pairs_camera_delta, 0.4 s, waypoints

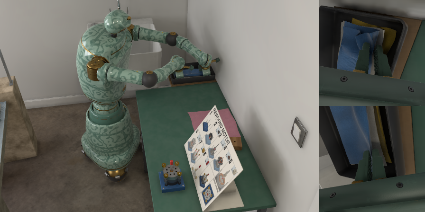R 140 -207 2283, 14 30 94, 12 94 -32, 5. L 316 -225 2302, 15 31 94, 11 94 -33, 11. Base. Camera 1335, -2 -77 -63

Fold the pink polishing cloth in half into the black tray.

R: position x=+0 y=-1 z=-2 grip=+11 | L: position x=+0 y=+0 z=-2 rotation rx=+0.0 ry=-0.1 rz=+0.1 grip=+4 | base forward=+0 left=+0 turn_left=+0.0
